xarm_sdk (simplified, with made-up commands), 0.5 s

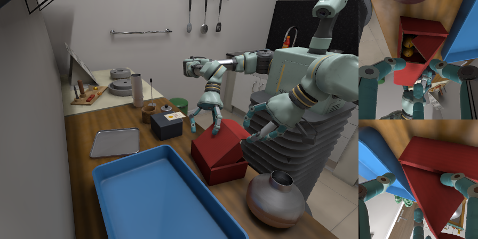R 521 -36 113, 44 49 -75, -77 64 -3, 80, tips 0 -49 147, 41 24 146, -41 25 147. L 481 129 190, 22 -48 -85, 88 48 -5, 47, tips 0 29 147, 27 -16 147, -29 -17 147. Base. Camera 913 429 503, -44 -75 -50, -87 50 2
right.set_servo_cartesian([520.6, -35.9, 112.6, -177.5, 41.1, -128.2])
right.set_gripper_position(480)
right.move_thumb(0.0, -49.0, 146.8)
right.move_index(41.2, 24.2, 146.4)
right.move_middle(-40.8, 24.6, 147.1)
left.set_servo_cartesian([481.1, 129.3, 190.2, -176.8, 31.7, 120.4])
left.set_gripper_position(280)
left.move_thumb(0.0, 29.4, 146.9)
left.move_index(27.1, -15.6, 146.8)
left.move_middle(-29.2, -16.6, 146.5)
base.move(0.0, 0.0, 0.0)

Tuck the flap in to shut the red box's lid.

right.set_servo_cartesian([521.2, -36.4, 105.5, -176.9, 40.9, -127.8])
right.set_gripper_position(548)
right.move_thumb(0.0, -49.2, 146.8)
right.move_index(57.6, 24.7, 146.8)
right.move_middle(-42.0, 26.6, 146.1)
left.set_servo_cartesian([414.9, 99.1, 191.4, -166.5, 25.9, 135.0])
left.set_gripper_position(167)
left.move_thumb(0.0, 17.8, 146.9)
left.move_index(17.9, -10.1, 146.9)
left.move_middle(-21.8, -12.8, 146.5)
base.move(-0.1, 0.1, 0.0)
